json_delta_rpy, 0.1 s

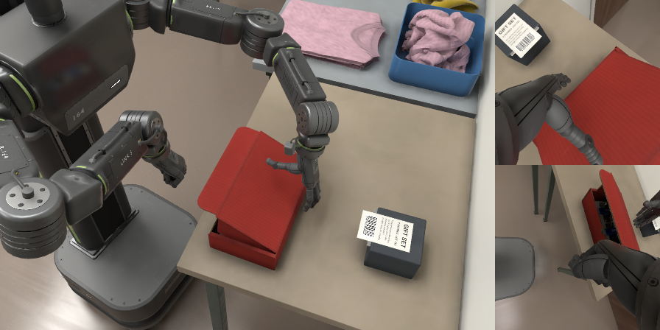R 312 -31 887, -28 -30 -91, 62 67 -41, 0, tips 29 56 85, 18 35 55, 5 34 55, -8 32 50, -19 31 48. L 556 109 883, -60 -24 -76, -79 8 61, 81, tips 13 31 89, 18 -110 90, 4 -111 91, -11 -111 88, -26 -105 70. Base. Camera 825 -464 1760, -34 52 -79, 84 54 0

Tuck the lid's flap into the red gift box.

{"right": {"position": {"x": 2.5, "y": 12.3, "z": 3.0}, "rotation": {"roll": -0.3, "pitch": 0.4, "yaw": -1.5}}, "left": {"position": {"x": -2.3, "y": -1.8, "z": -2.1}, "rotation": {"roll": 0.1, "pitch": -1.0, "yaw": 0.0}}}
